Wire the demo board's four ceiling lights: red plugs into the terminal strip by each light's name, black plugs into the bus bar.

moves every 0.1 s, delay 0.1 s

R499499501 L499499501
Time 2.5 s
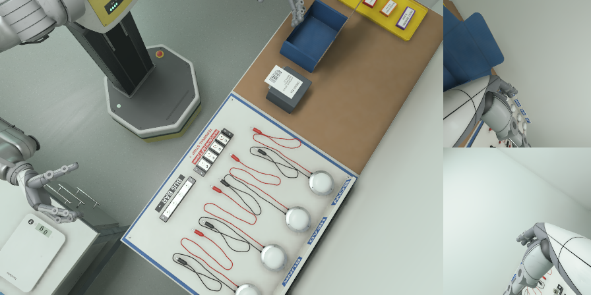C579 R413696261599491514514499401104t509490633i525612635m507613635r489613631e300712343 L546691386472491404411465530104t509510633i525388635m506387635r489387631e511744502

Ri499500500m500498500
Ri497500500m499479498r500489501
Ri494500500m498453484r499455493
Ri493500499m500442458r499437468
Rm501458454r500446443
Rm502482467r501475449
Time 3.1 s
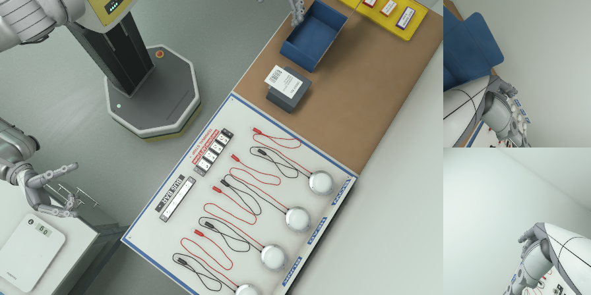C579 R412696261599491514513499401078t509490633i518612634m505556607r488556612e300712343 L546691386472491405411465530104t509510633i525388635m506387635r489387631e511744502

Rr501495476
Rm500499493r501499493
Rm500500495r501501497
hold
B501497501
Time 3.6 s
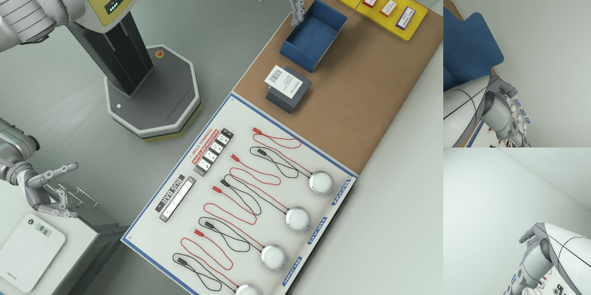C579 R412696261599491514513499401073t509490633i517612634m506547581r489543572e300712343 L546691386472491405411465530104t509510633i525388635m506387635r489387631e511744502

B505489505
B511477510
B517465515
B521455519
B524448522
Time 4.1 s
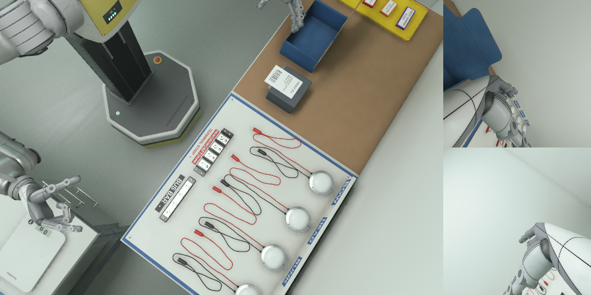C579 R416696250598491517517499401074t509490633i517612634m507547581r490544571e301712330 L546691380475490404410465527104t509510633i525388635m506387635r489387631e507744495

B526445523
B526446523
B525448522
B522453520
B518461517
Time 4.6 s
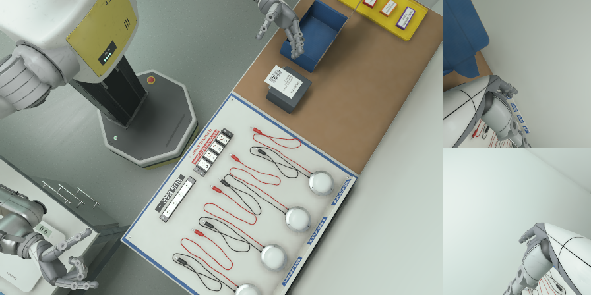C579 R427697218596491525525499403074t509490633i517612634m507547581r490544571e305712289 L545691358484491402408465519104t509510633i525388635m506387635r489387631e497744472

L499499504 B513472512
B508483507
hold
hold
hold
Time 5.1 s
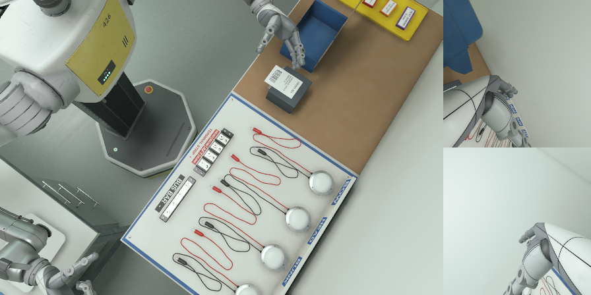C579 R432697207595491528529499404074t509490633i517612634m507547581r490544571e308712271 L545691351487491401408465516104t509510633i525388635m506387635r489387631e492744461

hold
hold
hold
hold
hold
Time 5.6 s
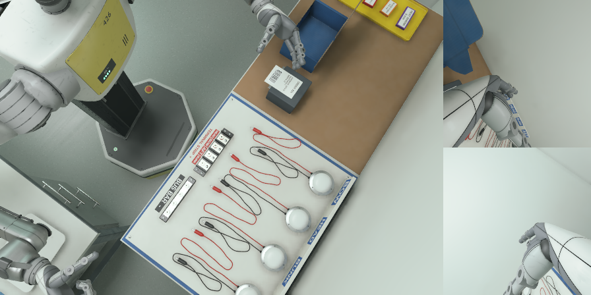C579 R432697207595491528528499404074t509490633i517612634m507547581r490544571e308712271 L545691351487491401408465516104t509510633i525388635m506387635r489387631e493744461

hold
hold
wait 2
R501500502
R504502503500499499500
R509505504501497498500
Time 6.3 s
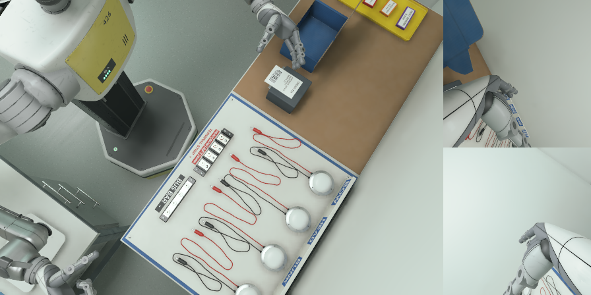C579 R432697208595491529529499404074t509490633i517612634m507547581r490544571e309712271 L545691352487491401408465516104t509510633i525388635m506387635r489387631e493744461

R513508505501496498500
R517509507500495497500
R522511509500494496500
R527513512501493496500
R531513515501492496500
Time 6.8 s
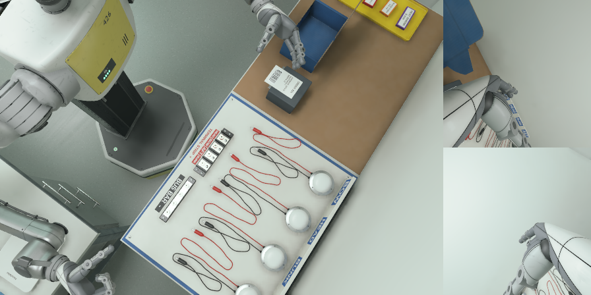C579 R442702212592485537537498407074t509490633i517612634m507547581r490544571e314719267 L545691352487491401408465516104t509510633i525388635m506387635r489387631e493744461

R536513519501490496500
R540514523500489495500
R544514527499488495500e535522479
R548512532499486495500e539521477
R550510538498485495500
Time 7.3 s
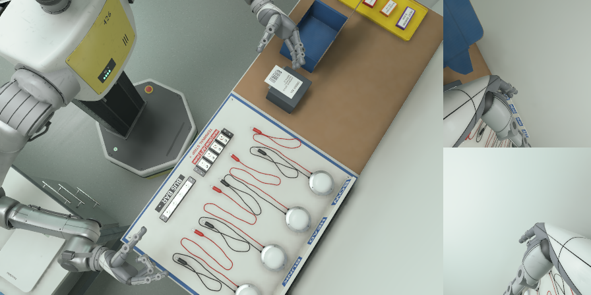C579 R464710224580476554555494417074t509490633i517612634m507547581r490544571e330731257 L545691352487491401408465516104t509510633i525388635m506387635r489387631e493744461

R551509543497484495500
R551507549496483495500
R550506554494481495500
R547505558493481495500
R543504561492480495500
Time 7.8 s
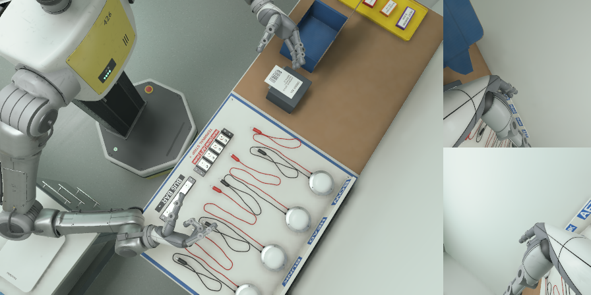C579 R493714255552473581579480442074t509490633i517612634m507547581r490544571e362740242 L545691352487491401408465516104t509510633i525388635m506387635r489387631e493744461

R538504564490480495500
R533504565488480496500
R527506564487479496500e560482476
R521508562485479496500e561475476
R514511557484480496500e559471479
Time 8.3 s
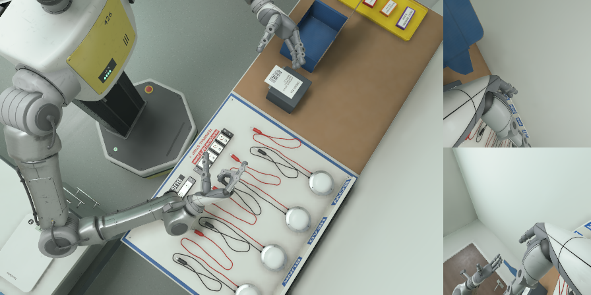C579 R508718287519485597591466477074t509490633i517612634m507547581r490544571e388737232 L545691352487491401408465516104t509510633i525388635m506387635r489387631e492744461

R509514551483480496500e557468482
R504516544482480496500e554463484
R500518536481481496500e552459487
R498519526481483496500e548457490
R496520516481484496500e544454492
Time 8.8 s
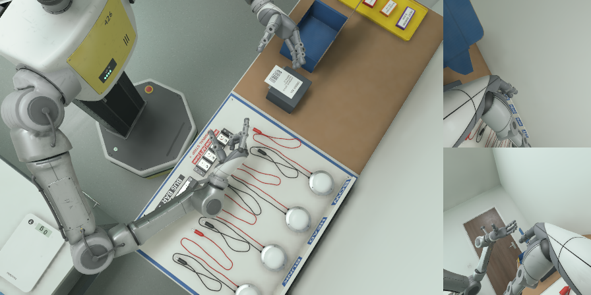C579 R510728311483516597588458522074t509490633i517612634m507547581r490544571e417720224 L545691352487491401408465516104t509510633i525388635m506387635r489387631e492744461

R495520506480484496500e541453495
R495518498480485497500e537452497
R495516491481487497500e533452499
R496514484481488497500e528453501
R497510478482489498500e524454503
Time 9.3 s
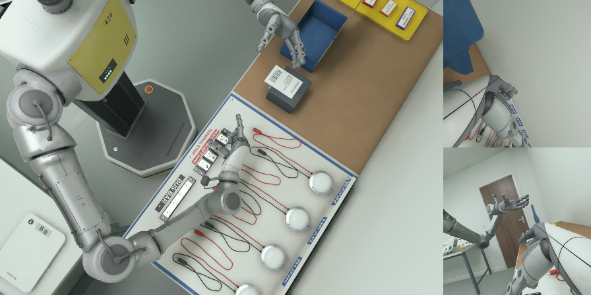C579 R507740311461548578575467558074t509490633i517612634m507547581r490544571e437696221 L545691352487491401408465516104t509510633i525388635m506387635r489387631e492744461

R497507475483490498500e522457505
R498504472484492498500e517460505
R498501471485493499500e514462506 Le501500499
R498498471486494499500e512466507 Le501500500
R499496472487494499500e510469507
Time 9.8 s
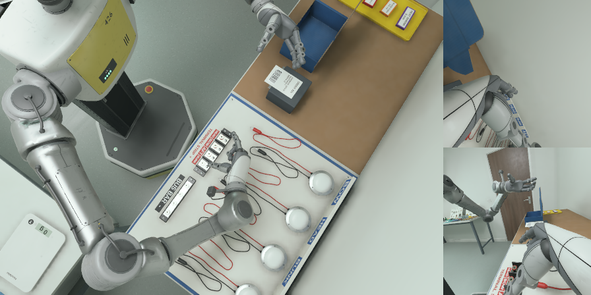C579 R506744295452569554564485576074t509490633i517612634m507547581r490544571e446673223 L545691352487491401408465516104t509510633i525388635m506387635r489387631e492744461

R499495475489495499500e507474506
R500495478491497499500e507480506
R499495481493497499500e507484506
R499495486494498500500e505487505
R499495490496499500500e504490504
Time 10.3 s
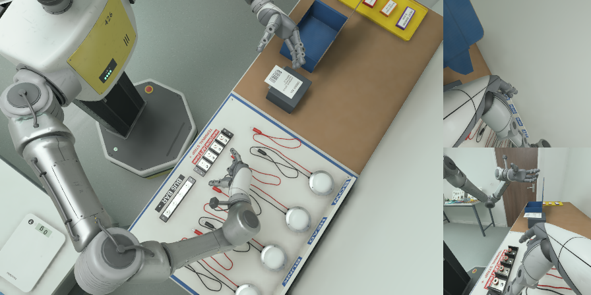C579 R506742282450578538558497581074t509490633i517612634m507547581r490544571e449659225 L545691352487491401408465516104t509510633i525388635m506387635r489387631e492743461

R499497494498499500500e503495503
R499499498499499500500
hold
hold
hold
hold
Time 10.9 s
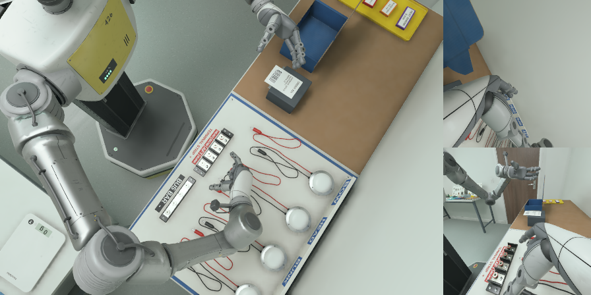C579 R506742280449579535557500582074t509490633i517612634m507547581r490544571e449656226 L545691352487491401408465516104t509510633i525388635m506387635r489387631e492743461

R498498501
R497498501
hold
hold
hold
hold
hold
R499499500
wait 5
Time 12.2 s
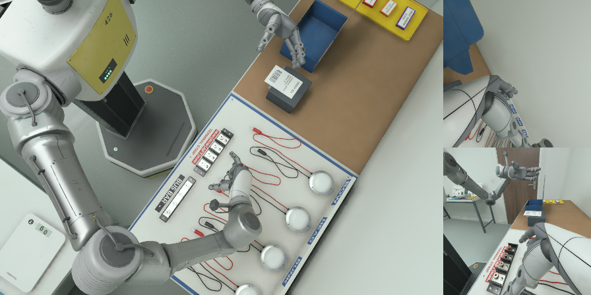C579 R506741280449579535557500582074t509490633i517612634m507547581r490544571e449656226 L545691352487491401408465516104t509510633i525388635m506387635r489387631e492743461

hold
R504509504500501500500t501505501i500491502
R510521509500502500500t501508501i499488502
R515531513500503500500t502511500i500486501
R518535515500504499500t502511500i500489499
R517533514500504499500t502510499i500490495
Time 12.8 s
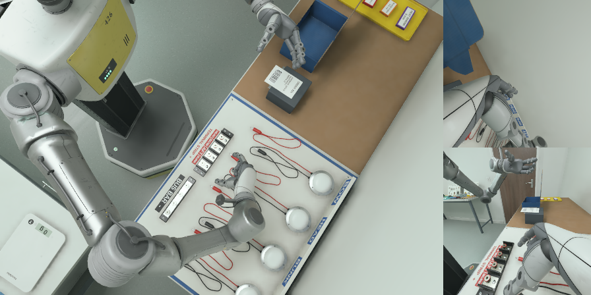C579 R511752284450578537560500580056t510500634i516598636m507547581r490544571e454662228 L545691352487491401408465516104t509510633i525388635m506387635r489387631e492743461

R514528512499503499500t502509496i500490492
R509521509499502499500t502510493i500490490
R506515506500502499500t502510490i500491492
R503507503t502510492i500491496
Rt502510495i501490499
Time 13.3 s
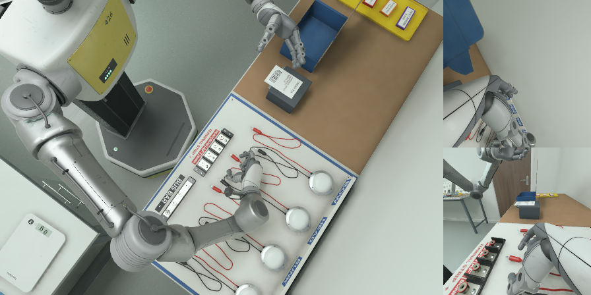C579 R518764289452579539563500577031t514517625i517581624m507547581r490544571e460674233 L545691352487491401408465516104t509510633i525388635m506387635r489387631e492743461

Rt502508498i501493500
Ri501495500
Rt500504500i500496500
Rt500504500i500497500
hold
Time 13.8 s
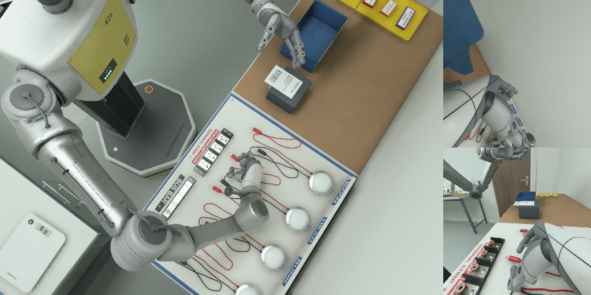C579 R518764289453579539564500577017t516526622i518572624m507547580r490544571e460675233 L545691352487491401408465516104t509510633i525388635m506387635r489387631e492743461

Rt500501500
R499501502t501509498i502490496m500500498r500500498
R500507507t500503500i500499500m500501500r499500500
R500512511t500509498i501492497m500500499r500500499
R500515512t500498501i499505502m500500501r500500501
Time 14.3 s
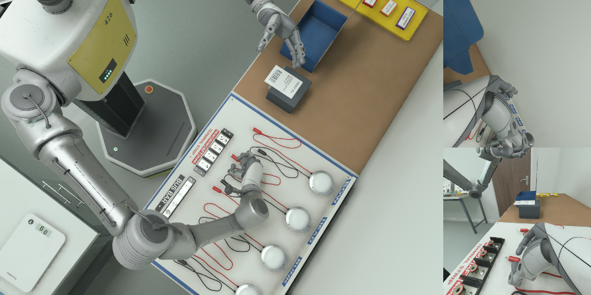C579 R518766291452579539563500577008t517533621i519567622m507547579r489544571e461676234 L545691352487491401408465516104t509510633i525388635m506387635r489387631e492743461

R500516510
R500514506
R499510502
hold
Rt500499501
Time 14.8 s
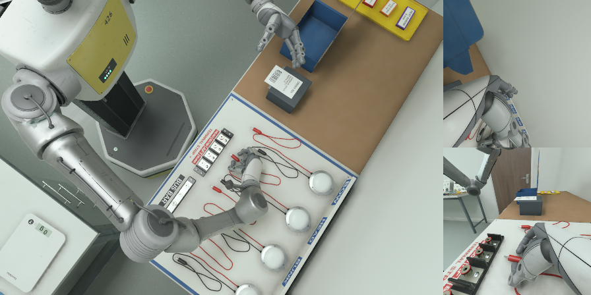C579 R519772295453579539564500577010t517532621i518570623m507547580r489544571e463682237 L545691352487491401408465516104t509510633i525388635m506387635r489387631e492743461

R499504500
hold
Rt500500501i500499501
Rt500503501i500496501
R498504499500499500500
Ri500495500
Rt500504501i500495500
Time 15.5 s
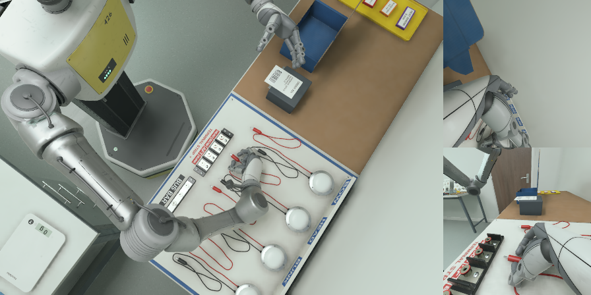C579 R519772295452579539563500578008t517533622i519566624m507547580r489544571e464682237 L545691352487491401408465516104t509510633i525388635m506387635r489387631e492743461

R498504500
Ri500496501
Rt500504501i500496501
Ri501495500
Rt500501500i500499499
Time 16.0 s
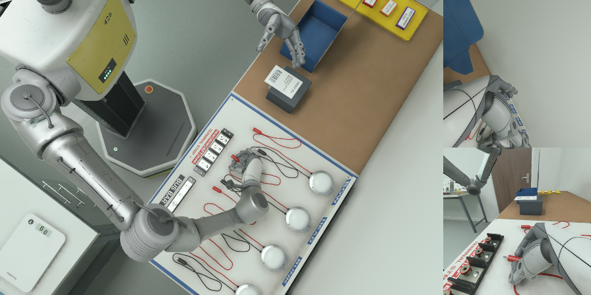C579 R519772295452579539563500578003t517535622i519561624m507547580r489544571e464682237 L545691352487491401408465516104t509510633i525388635m506387635r489387631e492743461

Rt500506498i501494496m500500499r500500499
Rt501511497i502490494m500500496r500500497
Rt501514496i503487493
R498500501t501513497m500500497r500500497
R498496501500500499500t501513497m500500497r500500497
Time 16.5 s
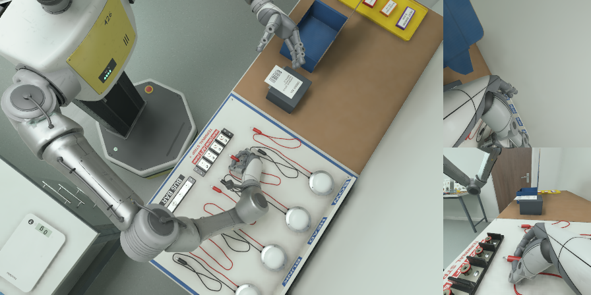C579 R519773295452579538563501578000t517536621i521559623m507547576r490544568e464682237 L545691352487491401408465516104t509510633i525388635m506387635r489387631e492743461

R498489502501497496500t501513496i500488494m500500497r500500497
R497481502501494492500t501511496i499490495m500500497r500500497
R495477504502492489500t500506498i498494497m500500497r500501497
R494479505502492489500t500505499i498495498m500500497r500501497
R496487503t500505498m500500497r500501497
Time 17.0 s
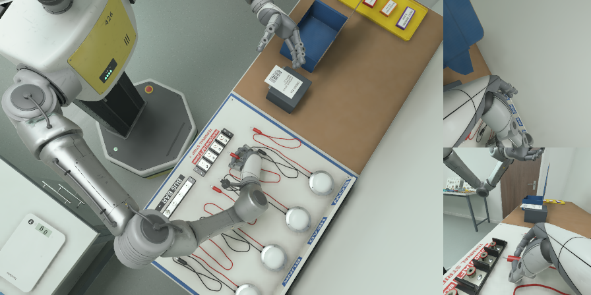C579 R518765296459584536555491583001t517536622i520559623m507547572r489545564e461677234 L545691352487491401408465516104t509510633i525388635m506387635r489387631e492743461

R498495501501499498500t500506498i501494497m500501497
Rt500506498r499501498
Rt500506498
Rt500506498m500501499r500501499
Rt500506498
R499498500500498498500t499506498
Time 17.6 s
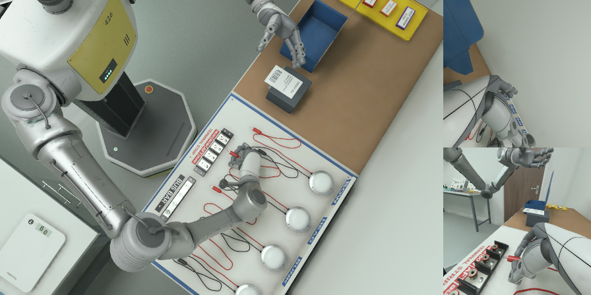C579 R518763297461585536553489584002t517536622i519560623m507548568r489546560e460676233 L545691352487491401408465516104t509510633i525388635m506387635r489387631e492743461

R498495500501496495500t499506498
R497492501501493491500t499506498
R496490501502491488500t499506498
R497488501503490486500t499506498
R496488502503489485500t499506498
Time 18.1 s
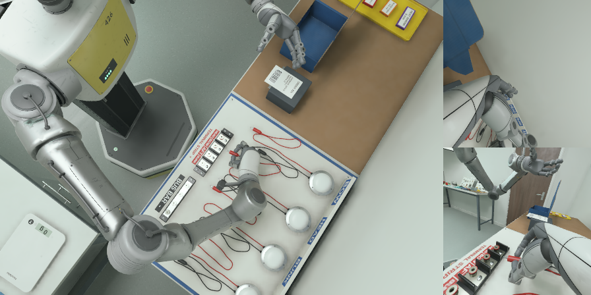C579 R517760297469589534543481589002t517536622i519559623m507549568r489546560e458675231 L545691352487491401408465516104t509510633i525388635m506387635r489387631e492743461

R495487502503489485500t499506498
R495485502503489485500t499506498
R494483504502489485500t498506498
R494483505502489485500t498506498
R493484507503489485500t498506498e494496496
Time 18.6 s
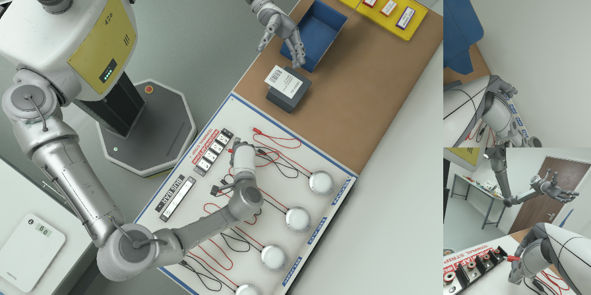C579 R516753298489593534516468593002t517536622i519559623m507549568r489546560e452674227 L545691352487491401408465516104t509510633i525388635m506387635r489387631e492743461

R491485509503489486500t498506498e494499496
R489488512503489486500t498506498e494502496
R488493513503489485500t498506498
R488497513503489485500t498507498i502492496
R488501513503489486500t497506498i501494497
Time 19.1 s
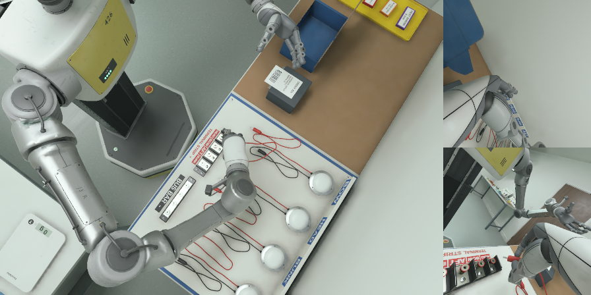C579 R513746304508592538486463592002t517536622i519559623m507549568r489546560e448673224 L545691352487491401408465516104t509510633i525388635m506387635r489387631e492743461

R489504512503489485500t498507498i501492496
R490506511503489485500t498509497i501491495
R491506510503489485500t498510496i502490494
R491508508503489485500t497506498i501494497
R493510506503489486500t497506498
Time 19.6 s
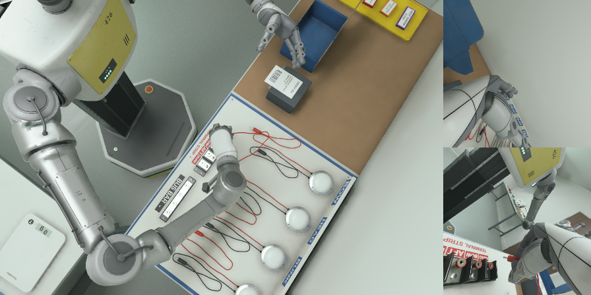C579 R508749311525585546458467584002t517536622i519559623m507549567r489546560e445680222 L545691352487491401408465516104t509510633i525388635m506387635r489387631e492743461

R495510504502489486500t497507498i501493497
R496510502502489485500t497506498i501494497
R496510501503489485500t497506498
R497509500503490485500t497506498
R498508499502490485500t497506498
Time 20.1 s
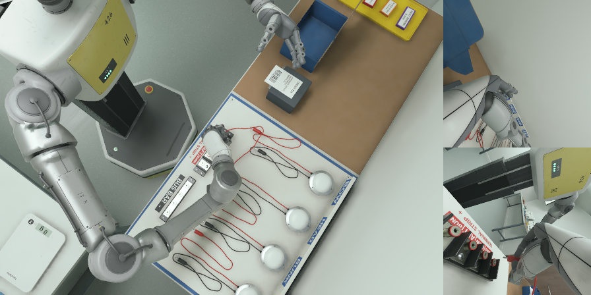C579 R506754313538572558431480570002t517535622i519559623m507549567r489546560e442691223 L545691352487491401408465516104t509510633i525388635m506387635r489387631e492743461

R498507499502490486500t497506498
R499506499502491488500t497506498
R499505500501494491500t497506498
R499503500500497495500t497506498
R498502500500498498500t497506498
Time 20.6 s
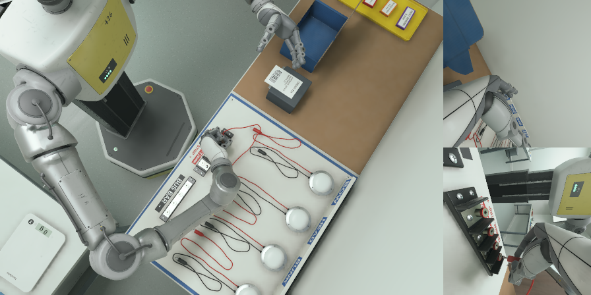C579 R506757313543562566419494558002t517535622i519559623m507549567r489546560e441695223 L545691352487491401408465516104t509510633i525388635m506387635r489387631e492743461

Rt497506498
Rt497506498
Rt497506498
Rt497506498
Rt497506498
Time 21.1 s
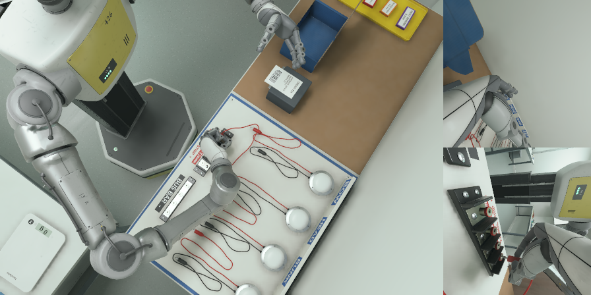C579 R506758313543561567418495557002t517535622i519559623m507549567r489546560e441696223 L545691352487491401408465516104t509510633i525388635m506387635r489387631e492743461

Rt497506498
Rt497506498
Rt497506498
R499499501501500499500t497506498
R499499501502501498500t497506498
R498500501502501498500t497506498
R498501501t497506498
R499502500t497506498
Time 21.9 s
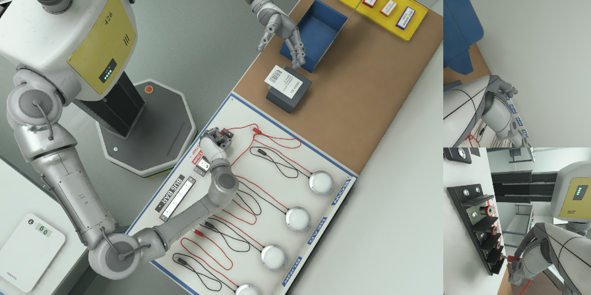C579 R506758313545559568418496558002t517535622i519559623m507549567r489546560e440697223 L545691352487491401408465516104t509510633i525388635m506387635r489387631e492743461

R499503500t497506498
R499504500t497506498
R499504500t497506498
Rt497506498
R499501500t497506498
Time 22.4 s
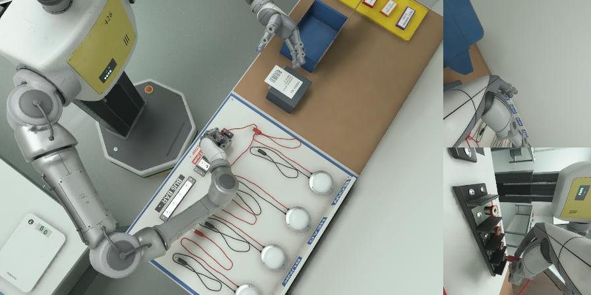C579 R506760313545559568418495558002t517535622i519559623m507549567r489546560e440698223 L545691352487491401408465516104t509510633i525388635m506387635r489387631e492743461

Rt497507498
Rt497509497i501492496
Rt497510497i502491496
Rt497512496i502490495
Rt497513495i502488493
Rt497514495i502487493
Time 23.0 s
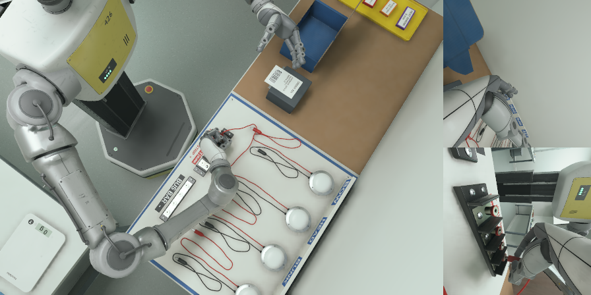C579 R506760313545559568418496558001t517536622i520559623m507549567r489546560e440699224 L545691352487491401408465516104t509510633i525388635m506387635r489387631e492743461

R499500500t498515495i503486492
R499501500t499525489i505478485m500500501r500500501
R499503500t502536481i508469474
R499505500t502537479i508468472
R499506500t502538479i508467472
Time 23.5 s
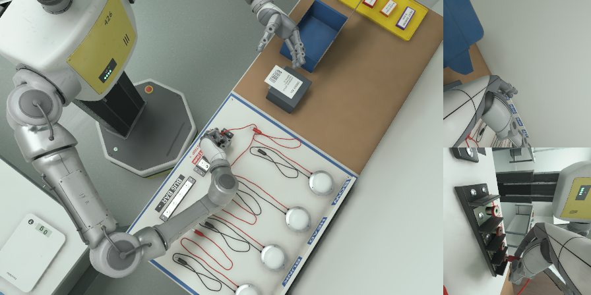C579 R506761313545559568418496558000t518537621i519559623m507549568r489546561e440699224 L545691352487491401408465516104t509510633i525388635m506387635r489387631e492743461

R498508500t502537479i508466471r500500499
R498509500t502537479m500500499
R498507500t502537479
R498507500t505537478i508467472
R498505500t505537478
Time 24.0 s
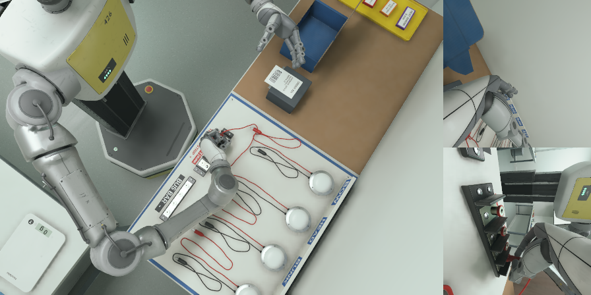C579 R506763313545558568418496558000t518538622i520559623m507549567r489546560e440700224 L545691352487491401408465516104t509510633i525388635m506387635r489387631e492743461

R498502500t505537478
R498500500t505537478
R498498500t505537478
R498497500t505536478
Rt505536478
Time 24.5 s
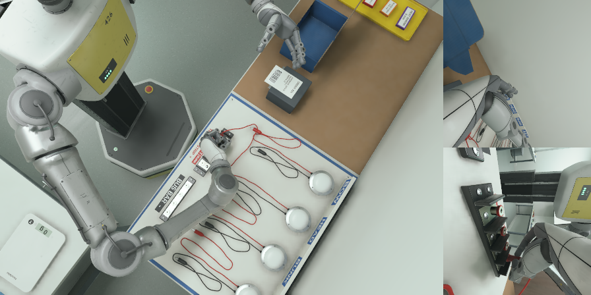C579 R506763313545559567418496558000t518539622i519560623m507549567r489546560e440700224 L545691352487491401408465516104t509510633i525388635m506387635r489387631e492743461

Rt505536478
Rt505536478
Rt505536478
Rt505536478
Rt504533481i507468475
R498498501t501516493i503484491
Rt500499500i500499500
Ri500501500
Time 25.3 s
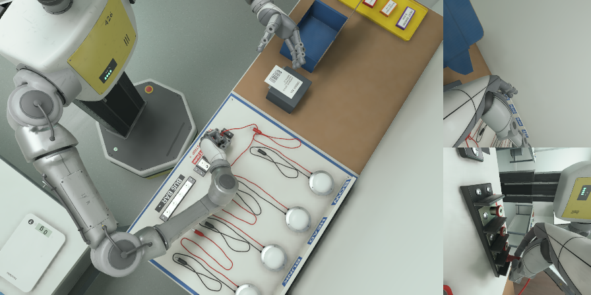C579 R506762313545559568418496558000t518538622i520559623m507549567r489546560e440700224 L545691352487491401408465516104t509510633i525388635m506387635r489387631e492743461

R499499500i500501500
Rt500501499i500501499
Rt500500499i500502499
Rt499495500i499507500m500499502r500499502
Rt499493500i498510500m500499506r500498505
Ri499507501m500500507r500499506
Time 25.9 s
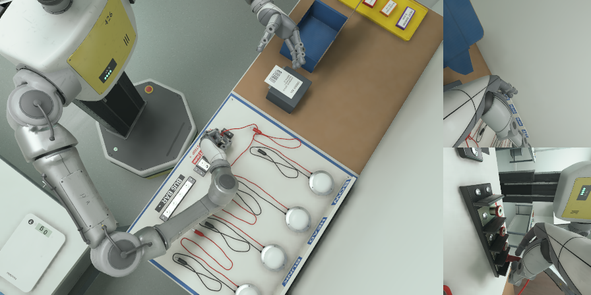C579 R506762313545559568418496558009t517532622i519568623m507548570r489545562e440700224 L545691352487491401408465516104t509510633i525388635m506387635r489387631e492743461

Rt500499500m500500507r500499506
Rm500500506r500499506
Rm500499505
Rr500499503
Rm500500502
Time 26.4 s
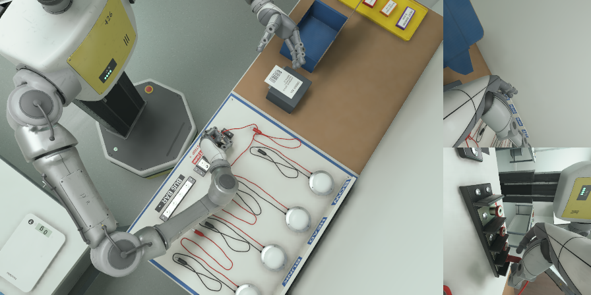C579 R506762313545559568418496558012t516531622i518571624m507547579r489543570e440700224 L545691352487491401408465516104t509510633i525388635m506387635r489387631e492743461

R497497498r500500501
R495494494
R493490490500501501500
R491487487499502503500
R490482485498504507500e493479491
R491477483497507512500
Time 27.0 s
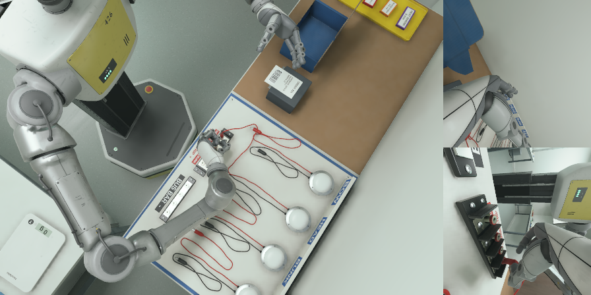C579 R504759309544560566419494559012t516531622i518571624m507547580r489543571e436696221 L545691352487491401408465516104t509510633i525388635m506387635r489387631e492743461

R493474482497509514500
R495473482497510515500
R497475479497510515500
R498480475496510515500
R498488471496510516500
